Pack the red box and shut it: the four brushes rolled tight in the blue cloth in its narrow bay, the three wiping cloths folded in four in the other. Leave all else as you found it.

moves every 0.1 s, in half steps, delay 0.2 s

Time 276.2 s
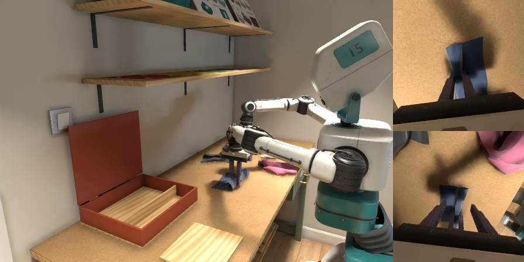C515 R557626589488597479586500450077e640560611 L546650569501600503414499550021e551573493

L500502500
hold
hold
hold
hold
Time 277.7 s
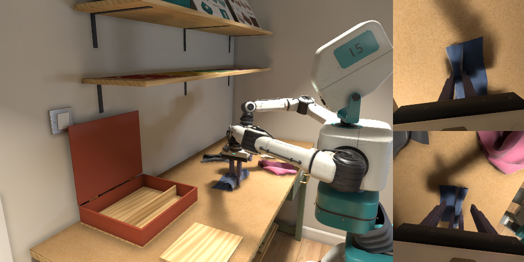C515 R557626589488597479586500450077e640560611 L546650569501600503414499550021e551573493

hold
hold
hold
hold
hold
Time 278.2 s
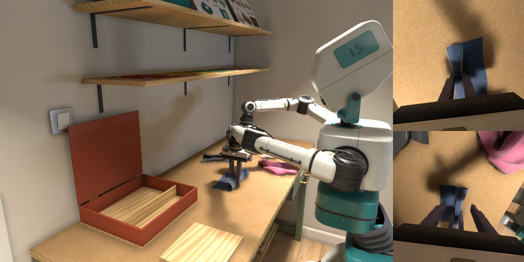C515 R557626589488597479586500450077e640560611 L546650569501600503414499550021e551573493

hold
hold
hold
hold
hold
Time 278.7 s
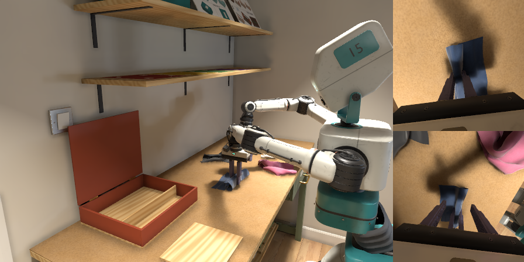C515 R557626589488597479586500450077e640560611 L546650569501600503414499550021e551573493

hold
hold
hold
hold
hold
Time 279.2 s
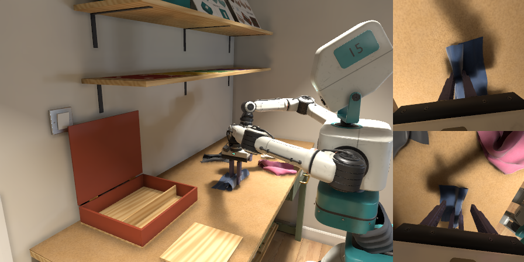C515 R557626589488597479586500450077e640560611 L546650569501600503414499550021e551573493

hold
hold
hold
hold
hold
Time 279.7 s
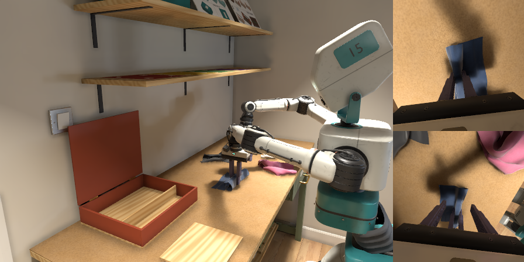C515 R557626589488597479586500450077e640560611 L546650569501600503414499550021e551573493

hold
hold
hold
hold
hold
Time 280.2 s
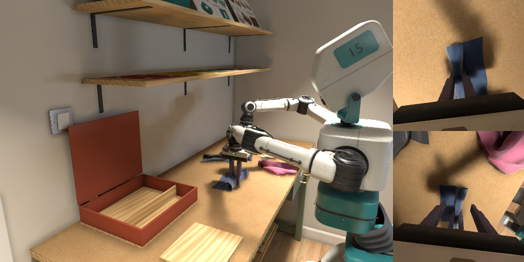C515 R557626589488597479586500450077e640560611 L546650569501600503414499550021e551573493

hold
hold
hold
hold
hold
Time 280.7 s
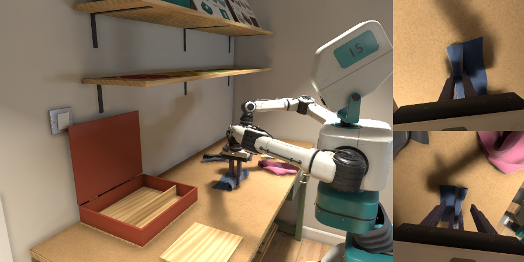C515 R557626589488597479586500450077e640560611 L546650569501600503414499550021e551573493

hold
hold
hold
hold
hold
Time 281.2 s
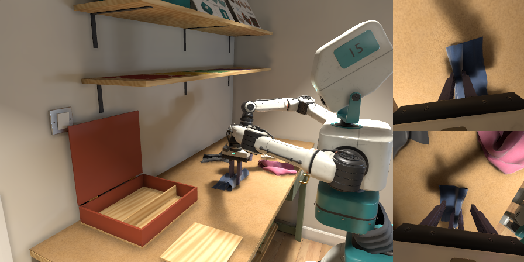C515 R557626589488597479586500450077e640560611 L546650569501600503414499550021e551573493

hold
hold
hold
hold
hold
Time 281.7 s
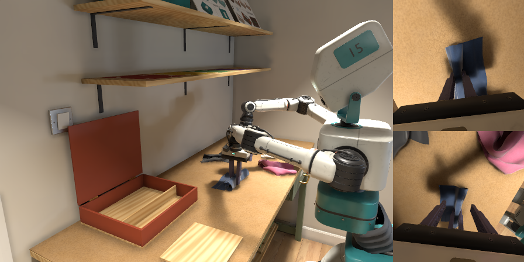C515 R557626589488597479586500450077e640560611 L546650569501600503414499550020e551573493

hold
hold
hold
R500498500 L501500498499498497500
R500494500498500499500e499492497 L501494498
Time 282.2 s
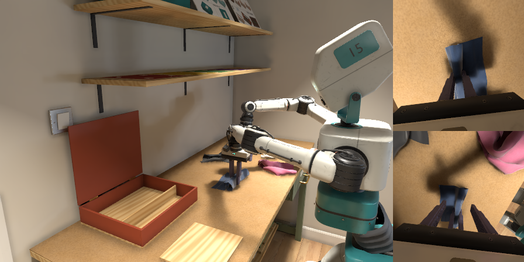C515 R557626589488597479586500450077e640560611 L546650569501600503414499550021e551573493

R497488501 L500486500
R497484501 L499480502500500500505
R497484501 L499478502
R497486501 L497478501501500503500
R496486500 L497478501501500506500
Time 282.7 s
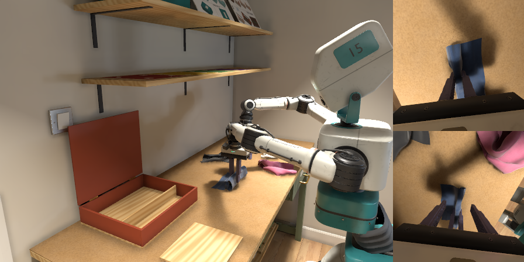C515 R557624589488597479586500450077e639559610 L546646569502600503413500550020e551572492

R497484498 L497476501503500507500
R497484498 L496476502504500505500
R498486499 L496478502504500505505
R496486500 L496478502504500505500
R496486500 L497480501504500505505
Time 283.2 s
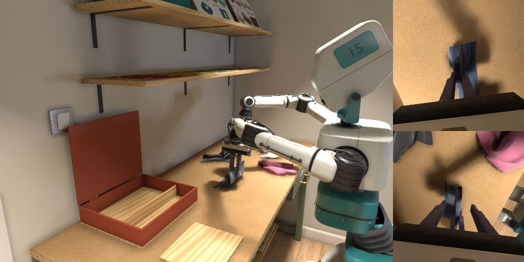C515 R556619589488597479586500450077e638558610 L545640570497600506413495549017e550568491

R497488498 L497484501502500504500
R498492499 L499488502501500503500
R500496500 L500492500
hold
L500500500
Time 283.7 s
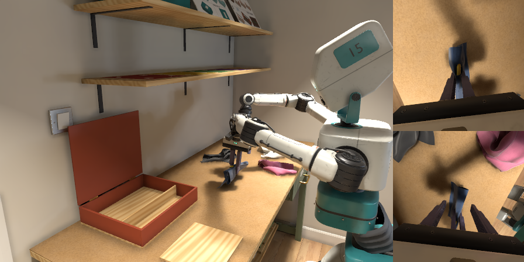C515 R555616589488597479586500450077e637556609 L544636570494599508414491549016e550565490

hold
hold
hold
hold
hold
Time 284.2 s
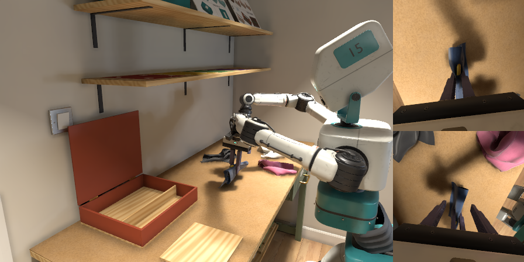C515 R555616589488597479586500450077e638556609 L544636570494599508413491549016e550565490

hold
hold
hold
hold
hold
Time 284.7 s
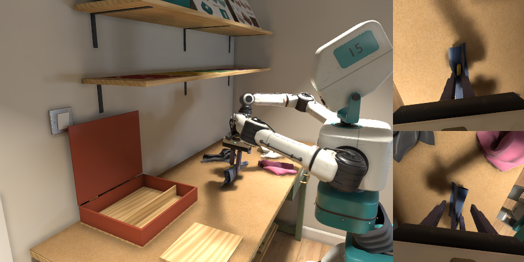C515 R555616589488597479586500450077e638556609 L544636570494599508414491549016e550565490

hold
hold
hold
hold
L497486498502500504507
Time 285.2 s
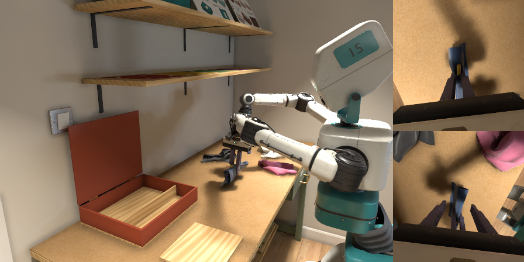C515 R555616589488597479586500450077e638556609 L544636570494599508414491549016e550565490

L492470495505502508500
L484456488505502510500e490462475
L478452479505500510500e486458465
L470462465506500509500e476466452
R500500500 L464478451505500508500e469476440
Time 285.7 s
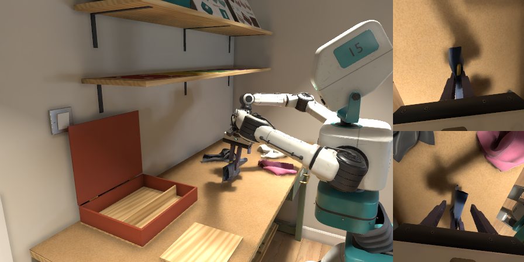C515 R555616589488597479587500450077e638556609 L542629568487599511415484550016e548560486

L462484445503500507500e469480437
L462484445503500507500e473482438
L462488445503500507500e475488439
L464494444501500506500e478490438
L465496443502500504500e479492439
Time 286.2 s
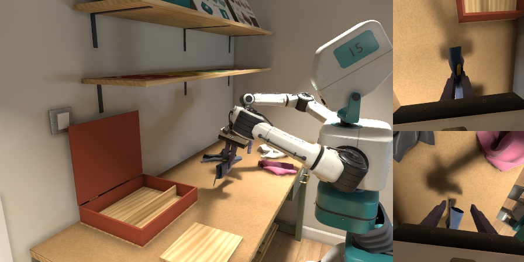C515 R555616589488597479586500450077e638556609 L532623555480597516416475549016e541553471

L465498443501500503500e482496439
L465500443501500503500e485500438
L465502443501500503500e486502439
L466500441501500503500e489502439
L466500441501500503500e492502438
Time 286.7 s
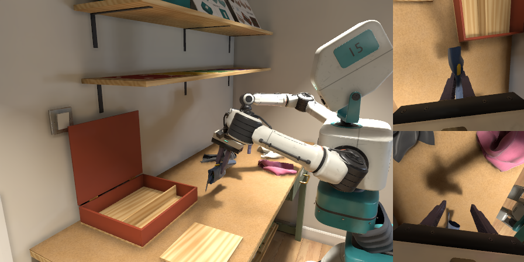C515 R555616589488597479586499450077e638556609 L522622539477596518418471548016e535552454

L464500441501500503500
L464500441502500504500
L465500443
L465500443501498503500
L465500443501498503500e506506442
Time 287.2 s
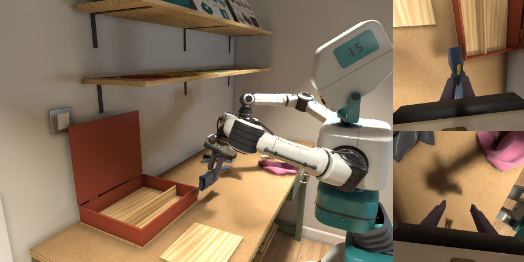C515 R555616589488597479586500450077e638556609 L513622523474594520419467548016e533553436

L466500441501500506500e509506442
L466498441e509510442
L464498441501500503500e509514444
L464500441501500503500e512514444
L465502443502500504500e514514448
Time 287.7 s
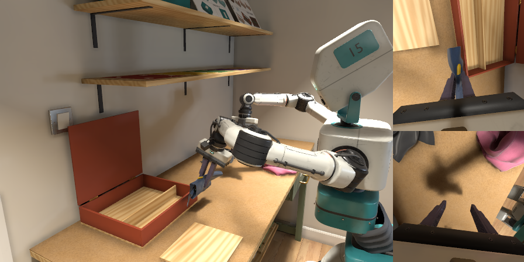C515 R555616589488597479586500450077e638556609 L503622507471593521420464547016e534556420

L463502443
L459502445501500503500
L459502445501500503500
L460502447501498503500
L458502450501498503500
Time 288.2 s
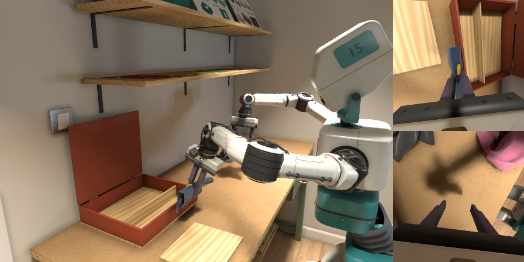C515 R555616589488597479586500450077e638556609 L492623491468592523421461547016e537560406

L456502453501500503500
L460502465
L468502480
L484502492
L496500500
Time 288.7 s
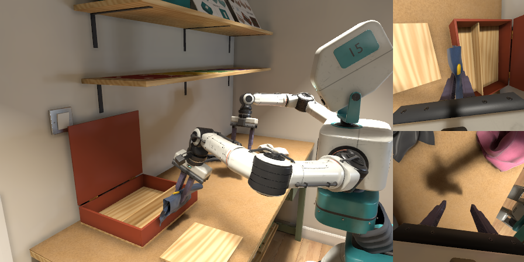C515 R555616589488597479586500450077e638556609 L481623480467591523421460546016e540565398

hold
hold
L500500500
hold
hold
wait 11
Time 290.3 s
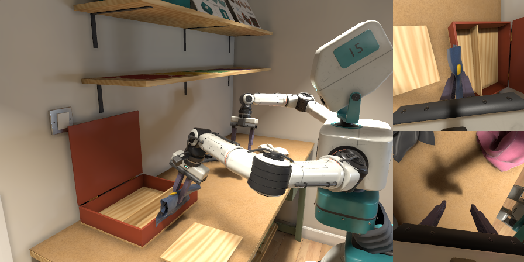C515 R555616589488597479586500450077e638556609 L480624479467591523421459546016e540565399

hold
hold
hold
hold
hold
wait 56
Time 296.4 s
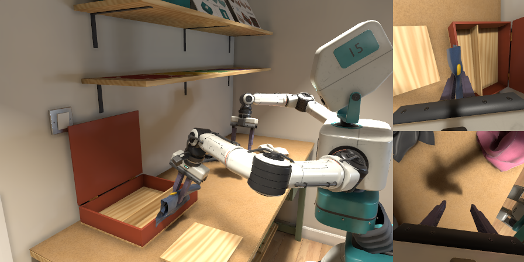C515 R555616589488597479586500450077e638556609 L480624479467591523421459546016e540565399

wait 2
L496500502
L492500505e498492506
L490502505
L489500507502500501500
L490502505
L491500506
L491500506
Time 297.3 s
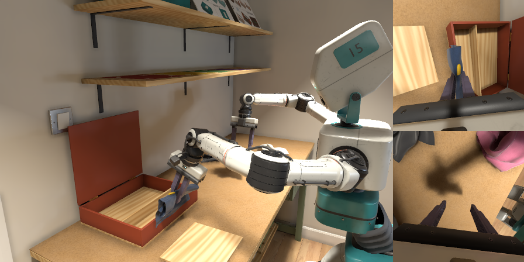C515 R555616589488597479586500450077e638556609 L478624480467591523421459546016e539564400

L490500505
L490502505
L490502505
L490500505
L491500506
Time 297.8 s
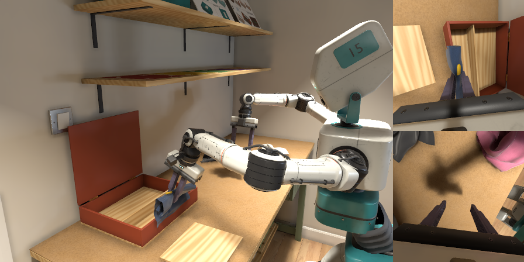C515 R555616589488597479586500450077e638556609 L475624482466591524421459546016e538564402

L491500506
L490500505
L490502505
L490502505
L491500506
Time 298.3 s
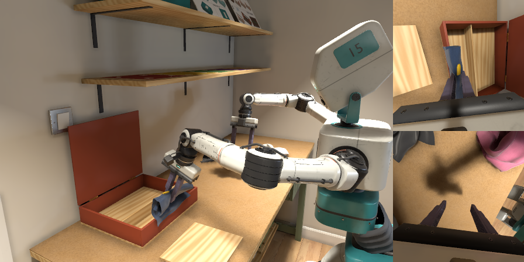C515 R555616589488597479586500450077e638556609 L473625483466591524421459546016e537564405

L491500506
L490502505
L490502505
L490500505
L491500506
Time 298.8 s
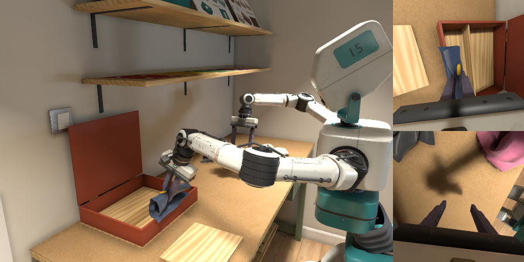C515 R555616589488597479586500450077e638556609 L470625485466591524421459546016e536564407

L491502506
L490502505
L490502505
L490500505
L490500505
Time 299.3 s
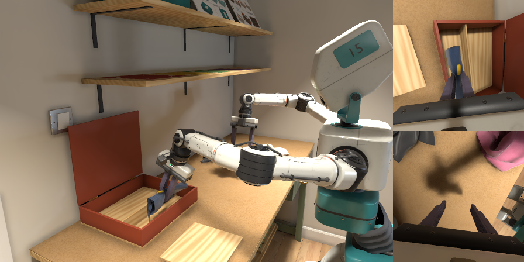C515 R555616589488597479586500450077e638556609 L467626487466591524421459546016e535564410

L492502505
L492506505
L492508505
L493508503502500501500
L493508503
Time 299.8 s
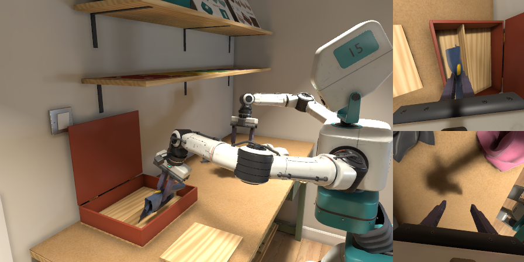C515 R555616589488597479586500450077e638556609 L465626488466591524421459546016e534565413

L493508503e498496506
L495508504
L495508504
L496510502
L496510502
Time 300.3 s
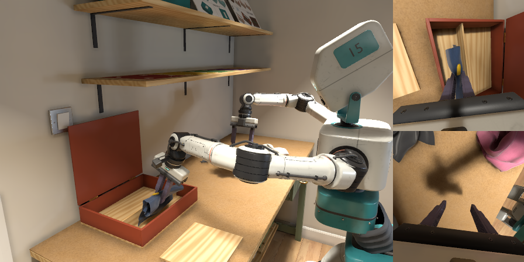C515 R555616589488597479586500450077e638556609 L463629489466591524421458546016e533565414

L496510502
L496510502502500501500
L496510502
L496510502
L496510502
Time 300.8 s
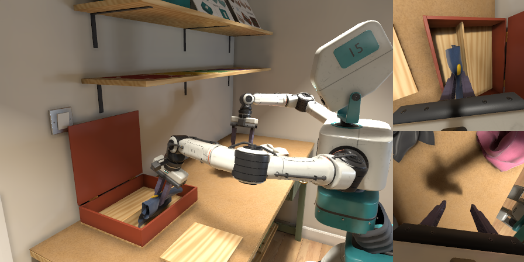C515 R555616589488597479586500450077e638556609 L462632490466591525422458546016e533566415

L496510502
L496510502
L496510502
L496510502501500503500
L496510502
